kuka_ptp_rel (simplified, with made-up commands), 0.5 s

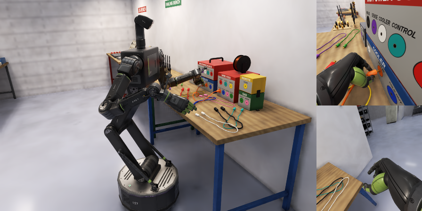R joints -12 50 25 121 62 -56 62, 460 -356 1020, 43 66 -61, 84 -55 -1, 19, tips 15 23 124, 15 71 125, 6 43 74, -10 40 66, -22 39 59. L joints -3 30 30 96 -18 -86 113, 329 671 861, 44 39 -81, 65 -76 -1, 5, tips 16 -31 124, 17 -58 126, 7 -45 62, -10 -43 55, -22 -42 51. Torso joints 449. Base. Camera 723 -1474 1457, -35 87 -34, 93 36 -5

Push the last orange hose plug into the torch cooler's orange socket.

R: GRIP(18.8)
L: PTP_REL {A1 -0.55, A2 -0.35, A3 0.23, A4 0.67, A5 -0.07, A6 -0.09, A7 0.01}
L: GRIP(0.0)
